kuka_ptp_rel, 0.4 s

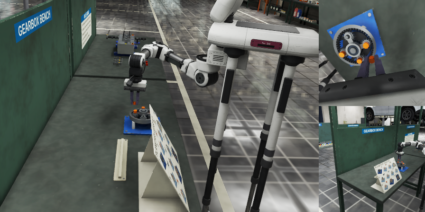R joints 29 100 -81 122 -76 93 -8, 572 219 124, 0 -1 -100, 98 21 0, 16. Torso joints 634. Base. Camera 76 1652 786, 22 -89 -41, -96 -27 7

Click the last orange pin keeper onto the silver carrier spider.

PTP_REL {A1 -9.02, A2 0.99, A3 -0.66, A4 2.71, A5 0.55, A6 -1.82, A7 11.52}
GRIP(8.3)
